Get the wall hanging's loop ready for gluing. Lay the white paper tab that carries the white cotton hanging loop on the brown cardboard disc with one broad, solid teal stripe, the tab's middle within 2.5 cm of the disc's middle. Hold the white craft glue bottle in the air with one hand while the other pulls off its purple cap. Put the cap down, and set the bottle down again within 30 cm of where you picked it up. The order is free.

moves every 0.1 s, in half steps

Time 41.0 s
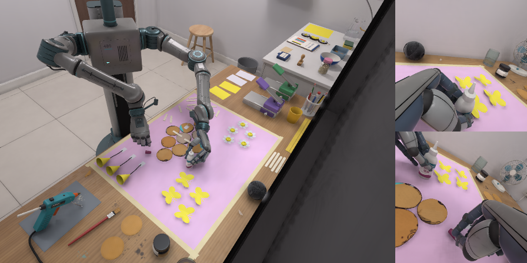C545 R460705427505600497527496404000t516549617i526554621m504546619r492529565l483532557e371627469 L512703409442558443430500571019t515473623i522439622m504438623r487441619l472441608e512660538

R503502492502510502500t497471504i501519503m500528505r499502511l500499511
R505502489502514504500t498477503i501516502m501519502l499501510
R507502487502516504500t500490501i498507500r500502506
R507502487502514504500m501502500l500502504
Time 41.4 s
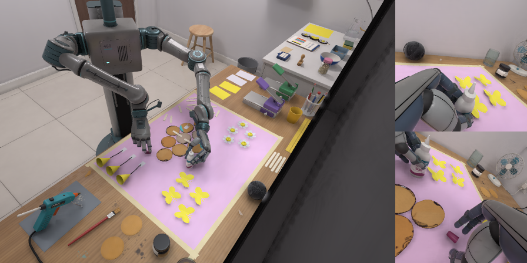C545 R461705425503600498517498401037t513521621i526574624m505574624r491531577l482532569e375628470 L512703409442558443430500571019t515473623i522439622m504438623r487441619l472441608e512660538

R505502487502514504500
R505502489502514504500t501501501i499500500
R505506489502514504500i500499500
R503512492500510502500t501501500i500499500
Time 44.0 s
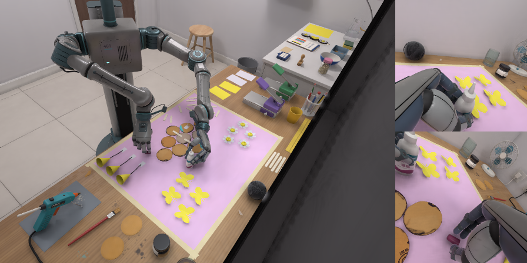C545 R462706423500600500504500400016t514528622i523559622m506561623r491532579l482532570e381630471 L512703409442558443430500571019t515473623i522439622m504438623r487441619l472441608e512660538

Rm500495500 Lt502468486r501505498
Rm500495500
R500500500i500499500m500495500
R500500500i500503500m500495500 L500500500
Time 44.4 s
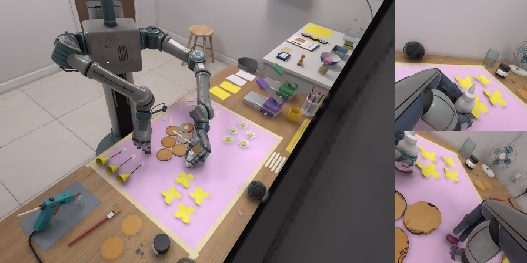C545 R462706423500600500504500400013t514528622i524559622m506554623r491532579l482532570e381629472 L512703409442558443430500571019t515473623i522439622m504438623r488441619l472441608e512660538

Rt501504499i500501500m500499499r500499499
Rt501510498i499497499m500498498r501499496l501500499
Rt500505500i500497499m500499500r500500499l500500501
Rt500503501i500499500
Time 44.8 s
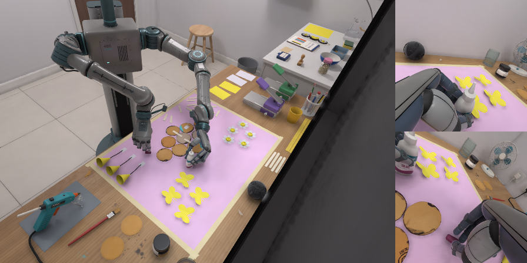C545 R462706423500600500504500400005t515535621i523558622m506552622r491531578l482532569e381629472 L512703409442558443430500571019t515473623i522439622m504438623r488441619l472441608e512660538

Rt500502501i501502500m500499501l500501502 Li498514496r501503499
Rt500494501i500508501m500510501
Rt500490500i500511501m500515500
R502502498t500491500m500516500
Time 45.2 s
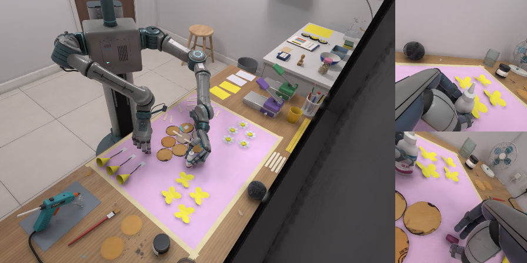C545 R462706423500600500504500400022t515528622i524567623m506563623r491532579l482532570e381629472 L512703409442558443430500571019t515473623i520439622m504438623r488441619l472441608e512660538

R502504496
R502504496i500501500
R502506496
R502510498
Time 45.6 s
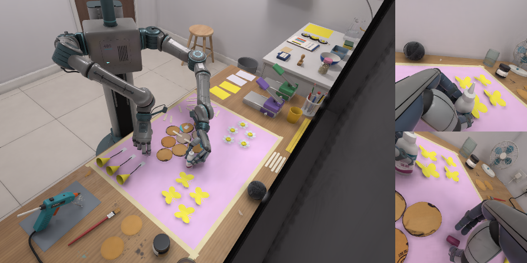C545 R462707422500600500504500400029t515525622i524570623m506570623r491532579l482532570e382630472 L512703409442558443430500571019t515473623i520439622m504438623r488441619l472441608e512660538

R502514498
R500516500
R500516500
R500510500
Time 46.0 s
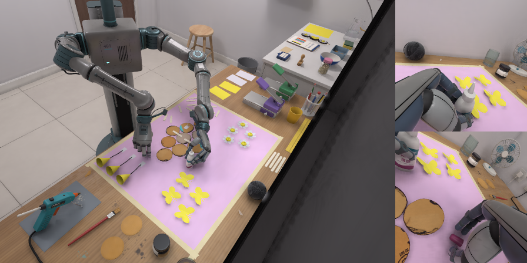C545 R462710422499600500504500400029t515525622i524570623m506570623r491532579l482532570e383632471 L512703409442558443430500571019t515473623i520439622m504438623r488441619l472441608e512660538

R500504500
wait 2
Rt500505500i500495500m500495500
hold
Rt500505500i500494500m500495500
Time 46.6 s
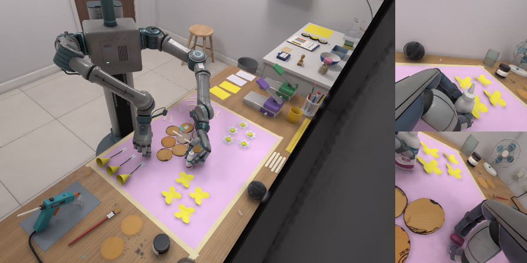C545 R462711422500600500504500400022t515529622i524566623m506566623r491532579l482532570e383632471 L512703409442558443430500571019t515473623i520439622m504438623r488441619l472441608e512660538

Rt500504500i500495499m500495500
Rt500504500i500495499m500495500
Rt500504500m500495500
Rt500504500m500495500
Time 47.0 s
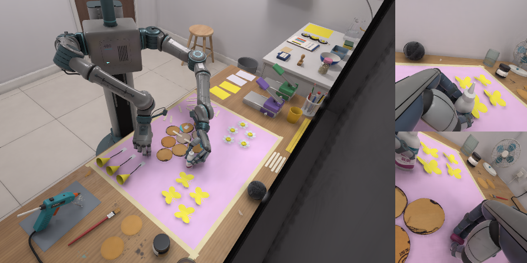C545 R462711422500600500504500400012t515533622i524560622m506561623r491532579l482532570e383632471 L512703409442558443430500571019t515473623i520439622m504438623r488441619l472441608e512660538

Rt500499500m500499500
hold
Rm500500499 Li500513496r500503499
Rt500502500i500504501m500498499
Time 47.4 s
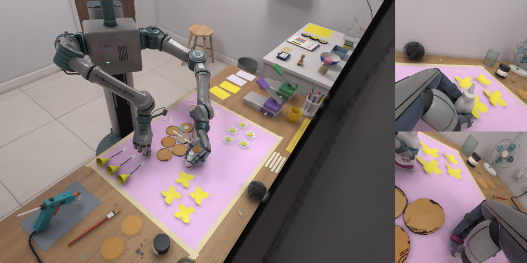C545 R462711422500600500504500400012t515532622i524560622m506560623r491532579l482532570e383632471 L512703409442558443430500571019t515473623i520439622m504438623r488441619l472441608e512660538

Rt500508498i500501500m500495498r500499498l501500499
Rt501514495i499497499m499492497r501499496l501499496
Rt501516494i499494498m499491496l502499496
Rt501514495i499495499r500499496l502499496
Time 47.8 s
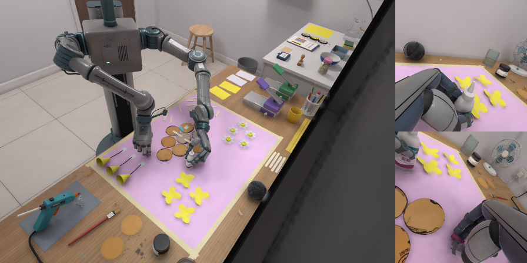C545 R462711422500600500504500400009t516535621i523561622m506559623r492531576l483531567e383632471 L512703409442558443430500571019t515472622i520438623m504437623r488441619l472441608e512660538

Rt500513495r500499496l502500496
Rm500490496r500499496l501499496
Rr500499496l501499496
Rr500499496l500499496
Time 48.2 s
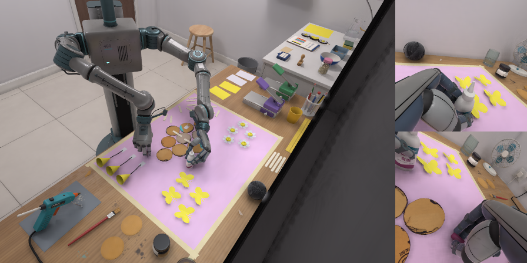C545 R462711422500600500504500400009t516536621i523561622m507559623r492530572l484530562e383632471 L512703409442558443430500571019t515472622i520438623m504437623r488441619l472441608e512660538

Rr500499496
R500498500r500499496l500500498
R500490500r500499496
R500482502
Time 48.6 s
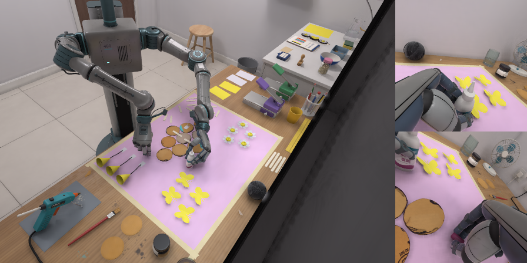C545 R462710422500600500504500400009t516536621i523561622m507559623r492529567l483530558e382632471 L512703409442558443430500571019t515472622i520438623m504437623r488441619l472441608e512660538

R499476506t500512496r500500496l500501499
R495474511
R493478515 Lt500469486m501512495
R490492519
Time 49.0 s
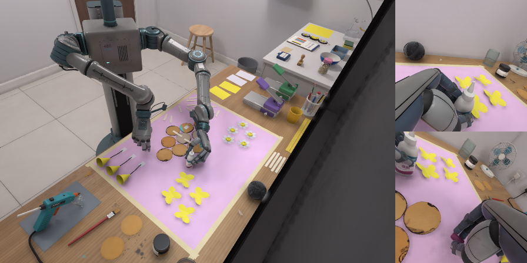C545 R461705424500600500504500400009t516535622i523560622m507559623r492528565l483531556e380628472 L512703409442558443430500571019t515472622i520438623m504437623r488441619l472441608e512660538

R490508519
R493522515
R497526508
R498524504
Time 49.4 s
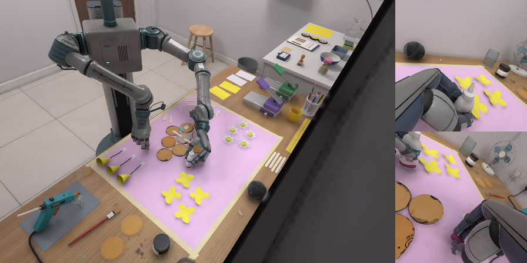C545 R460707427500600500504500400009t516535622i523560622m507559623r492528565l483531556e379628472 L512703409442558443430500571019t515472622i520438623m504437623r488441619l472441608e512660538

R500520502
R500512500
hold
R500502500
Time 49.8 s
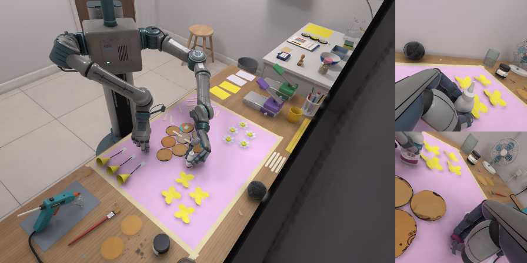C545 R460711427500600500504500400009t516535622i523560622m507559623r492528565l483531556e380629471 L512703409442558443430500571019t515472622i520438623m504437623r488441619l472441608e512660538

Rt499513495i500497499r500500498
hold
hold
L500504500
